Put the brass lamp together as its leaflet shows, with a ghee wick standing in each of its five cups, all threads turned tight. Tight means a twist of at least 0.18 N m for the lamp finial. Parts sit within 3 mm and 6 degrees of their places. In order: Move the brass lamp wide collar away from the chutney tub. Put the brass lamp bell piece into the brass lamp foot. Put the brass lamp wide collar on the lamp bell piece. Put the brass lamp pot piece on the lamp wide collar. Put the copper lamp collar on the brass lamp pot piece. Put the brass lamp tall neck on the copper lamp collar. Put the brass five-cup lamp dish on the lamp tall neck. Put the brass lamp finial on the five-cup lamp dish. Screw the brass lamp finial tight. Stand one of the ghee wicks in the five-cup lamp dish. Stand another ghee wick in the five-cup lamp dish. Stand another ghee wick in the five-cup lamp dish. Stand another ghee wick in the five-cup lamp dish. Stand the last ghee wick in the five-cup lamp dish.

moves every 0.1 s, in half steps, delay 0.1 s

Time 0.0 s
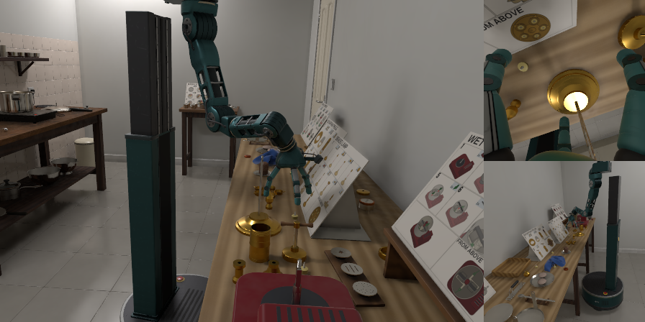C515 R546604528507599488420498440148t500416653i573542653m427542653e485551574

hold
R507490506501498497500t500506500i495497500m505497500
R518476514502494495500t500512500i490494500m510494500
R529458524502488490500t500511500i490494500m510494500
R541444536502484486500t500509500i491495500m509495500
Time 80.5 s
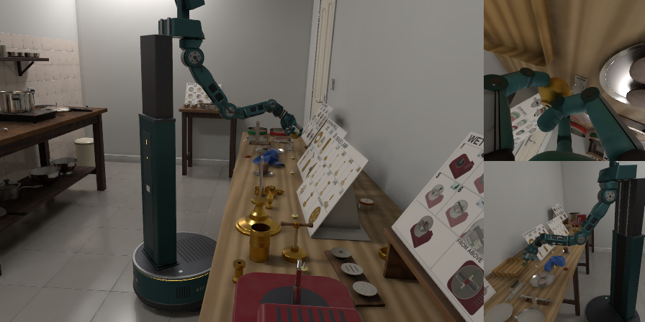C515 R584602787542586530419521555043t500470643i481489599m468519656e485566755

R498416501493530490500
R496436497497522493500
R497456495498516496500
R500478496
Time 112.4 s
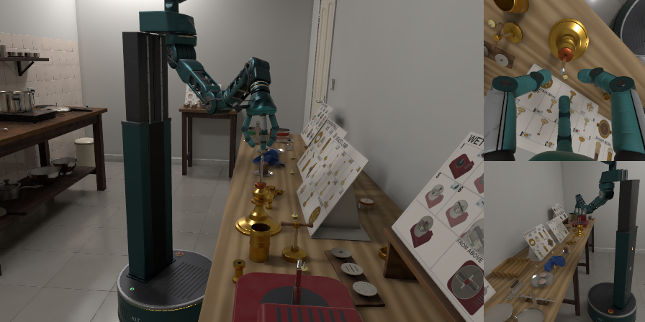C515 R520559532510599494493507599043t500470653i526515652m475515652e480542598

R507534574493512481500
R524562577495514485500
R534568577494516487500
R542562575493518490500
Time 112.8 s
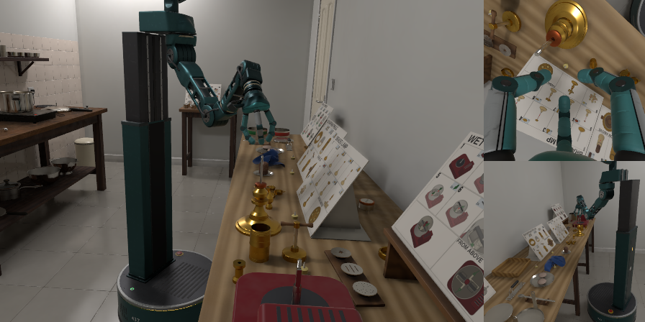C515 R522566548522597486503513599043t500470653i526515652m475515652e477558613

R552556573491520495500
R553556565490518498500
R547562553491512495500
R536558538497508493500
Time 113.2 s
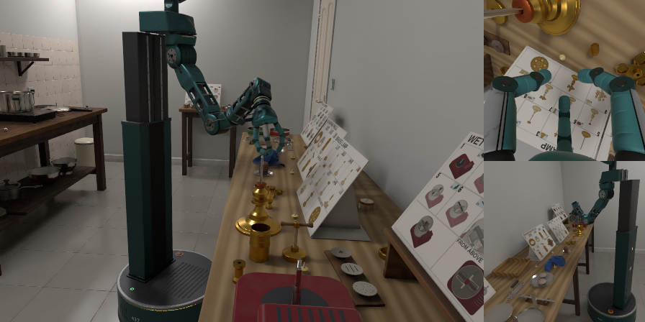C515 R533579563523594476517520596043t500470653i526515652m474515652e478566627

R522546527500506491500
R511528515503504492500
R503512507
R501502502
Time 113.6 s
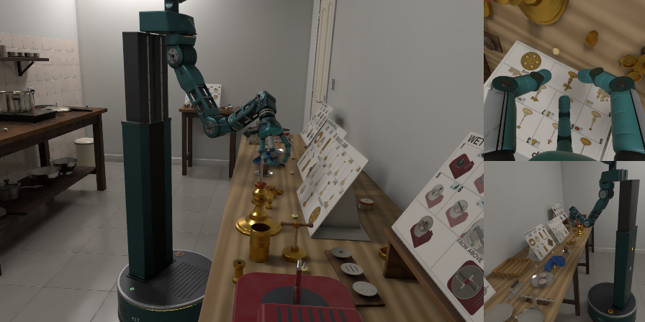C515 R538587568528593475522519596043t500470653i526515652m474515652e477568631

hold
hold
B499500498
B497500492
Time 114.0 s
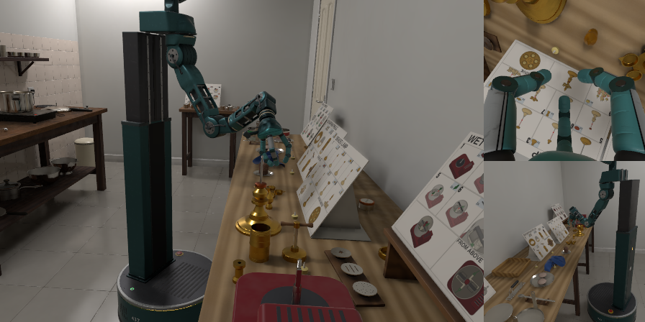C515 R538587568528593475522519596043t500470653i526515652m474515652e477568631

B495500482
B492500472
R496498497 B489500463
B486501455
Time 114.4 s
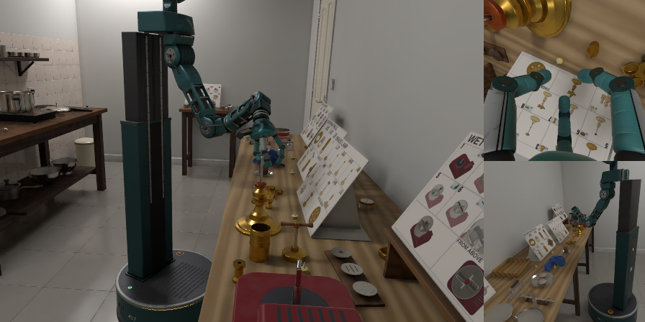C515 R527587560525593473529519594043t500470653i526515652m474515652e471568628

B484501447
B482501441
R498500501 B480501435
B479501430
